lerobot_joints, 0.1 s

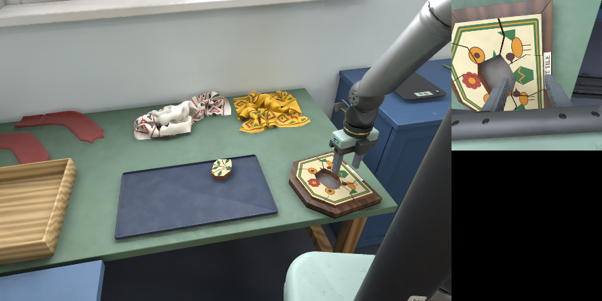R joints 16 29 24 127 -24 29 1, 437 31 59, 0 0 -100, 42 -91 0, 55. Torso joints 455. Base. Camera -227 289 650, 77 9 -63, 9 -100 -3
{"j1.pos": 16.1, "j2.pos": 28.7, "j3.pos": 23.7, "j4.pos": 126.9, "j5.pos": -23.9, "j6.pos": 28.6, "j7.pos": 1.4, "grip.pos": 50, "t1.pos": 455.1, "forward.pos": 0.0, "left.pos": 0.0, "turn_left.pos": 0.0}

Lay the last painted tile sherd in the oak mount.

{"j1.pos": 10.2, "j2.pos": 26.8, "j3.pos": 24.4, "j4.pos": 125.3, "j5.pos": -20.8, "j6.pos": 31.8, "j7.pos": 8.4, "grip.pos": 63, "t1.pos": 455.0, "forward.pos": 0.0, "left.pos": 0.1, "turn_left.pos": 0.0}
